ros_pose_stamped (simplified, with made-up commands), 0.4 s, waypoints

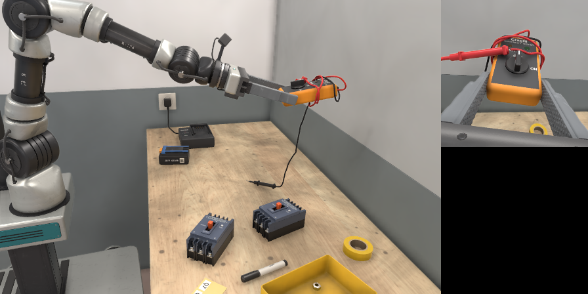R 681 -188 382, 92 -26 -28, -27 -96 0, 76. Camera 258 -973 617, 27 88 -40, 96 -29 0
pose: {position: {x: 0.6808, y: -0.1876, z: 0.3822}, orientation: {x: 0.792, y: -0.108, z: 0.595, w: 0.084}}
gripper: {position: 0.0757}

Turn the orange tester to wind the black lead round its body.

pose: {position: {x: 0.6807, y: -0.1872, z: 0.3829}, orientation: {x: 0.790, y: -0.108, z: 0.598, w: 0.084}}
gripper: {position: 0.0658}
